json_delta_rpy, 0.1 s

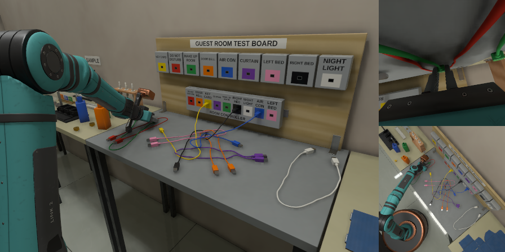R 622 652 15, 75 36 -56, -43 90 0, 16. Camera 208 -393 446, 47 79 -39, 85 -53 -5

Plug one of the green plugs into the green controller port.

{"arm": {"position": {"x": 1.0, "y": -4.8, "z": 18.4}, "rotation": {"roll": -0.1, "pitch": 0.0, "yaw": -0.2}, "grip": 0.00}}
